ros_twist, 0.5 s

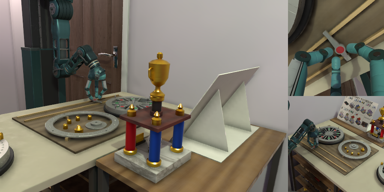R 359 5 45, 0 0 -100, -95 -32 0, 24, tips 0 -16 152, 28 16 153, -11 6 152. Base. Camera 1260 -828 353, -56 79 -24, 81 59 5

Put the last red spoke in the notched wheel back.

twist: {linear: {x: 0.000, y: 0.000, z: -0.031}, angular: {x: 0.00, y: 0.00, z: -0.03}}
gripper: {position: 0.023}
thumb: {thumb_x: 0.000, thumb_y: 0.000, thumb_z: 0.000}
index: {index_x: 0.000, index_y: 0.000, index_z: 0.000}
middle: {middle_x: 0.000, middle_y: 0.000, middle_z: 0.000}
cmd_vel: {linear: {x: 0.000, y: 0.000}, angular: {z: 0.000}}
